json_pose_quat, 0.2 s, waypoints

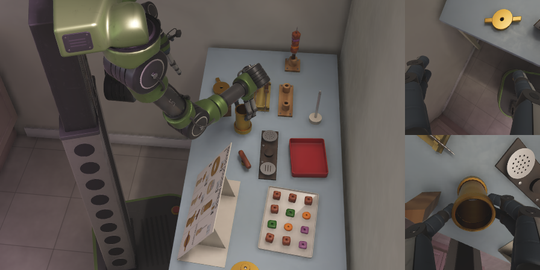R 452 136 854, 1 -4 -100, 42 -91 4, 47, tips 0 -33 145, 12 31 146, -12 33 146. L 229 385 965, 38 30 -88, 8 -95 -29, 126, tips 0 75 145, 12 -74 147, -12 -74 147. Base. Camera 89 -1247 2409, 9 64 -76, 98 -18 -3
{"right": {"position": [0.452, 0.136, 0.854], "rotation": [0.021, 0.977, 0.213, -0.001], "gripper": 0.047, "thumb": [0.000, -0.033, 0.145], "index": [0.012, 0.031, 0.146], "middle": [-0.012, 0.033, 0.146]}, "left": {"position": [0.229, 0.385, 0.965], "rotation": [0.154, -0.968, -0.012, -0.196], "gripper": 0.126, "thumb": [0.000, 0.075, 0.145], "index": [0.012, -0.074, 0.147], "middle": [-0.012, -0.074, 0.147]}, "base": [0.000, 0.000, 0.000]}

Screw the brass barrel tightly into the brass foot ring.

{"right": {"position": [0.451, 0.136, 0.857], "rotation": [0.016, 0.870, 0.493, 0.004], "gripper": 0.032, "thumb": [0.000, 0.000, 0.134], "index": [0.012, 0.005, 0.138], "middle": [-0.012, 0.004, 0.137]}, "left": {"rotation": [0.155, -0.968, -0.013, -0.197]}}
